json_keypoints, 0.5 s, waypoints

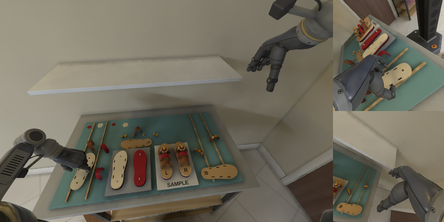R 483 -255 481, 0 0 -100, 100 0 0, 96, tips 15 -12 123, 21 106 124, 4 106 125, -13 107 122, -28 104 102. L 349 425 50, -2 10 -99, -2 99 10, 40, tips 15 -9 116, 15 -84 116, 6 -44 74, -10 -40 66, -21 -39 60. Base. Camera 116 5 669, 73 4 -68, 5 -100 0
{"right": {"points": [483.7, -255.2, 600.7, 425.5, -255.2, 480.8, 541.5, -255.2, 480.6], "thumb": [14.9, -12.0, 123.1], "index": [21.1, 105.6, 124.2], "middle": [3.9, 106.3, 125.3], "ring": [-12.5, 106.7, 121.6], "little": [-28.2, 104.3, 102.2]}, "left": {"points": [351.5, 412.8, 169.3, 348.0, 455.0, 53.1, 349.4, 395.3, 46.9], "thumb": [15.0, -9.1, 115.6], "index": [14.7, -84.2, 116.3], "middle": [6.3, -43.9, 74.2], "ring": [-9.7, -40.2, 65.9], "little": [-21.1, -39.2, 59.7]}, "base": [0.0, 0.0, 0.000]}

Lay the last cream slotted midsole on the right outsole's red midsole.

{"right": {"points": [483.6, -255.5, 600.6, 425.4, -255.3, 480.7, 541.4, -255.4, 480.5]}, "left": {"points": [355.7, 411.6, 146.1, 352.2, 453.9, 29.9, 353.6, 394.4, 23.6], "thumb": [14.9, -9.0, 115.6], "middle": [6.4, -43.9, 74.3], "ring": [-9.9, -39.8, 66.1], "little": [-20.9, -39.3, 59.8]}}
